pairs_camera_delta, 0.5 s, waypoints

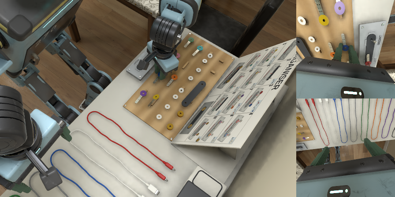R -201 123 541, -2 46 89, -53 75 -39, 110. L 42 -87 941, -3 47 88, -52 -76 38, 20. Base. Camera 813, 2 -46 -89

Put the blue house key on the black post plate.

L: position x=-5 y=-21 z=-32 rotation rx=+0.9 ry=-8.9 rz=-17.5 grip=-6
